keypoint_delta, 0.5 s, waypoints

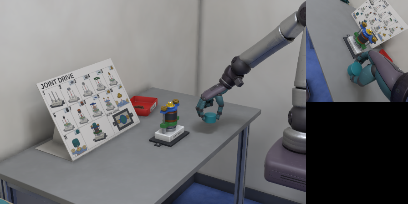R 228 674 1648, 0 100 0, -100 0 -4, 40, tips 16 19 124, 24 74 125, 5 73 125, -10 40 59, -21 40 53. Base. Camera 749, 0 35 94, 100 0 0

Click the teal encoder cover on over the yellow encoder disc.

R420400481485500497515500499t501526493i499487498m500486496r500502497l500502498 B500500500
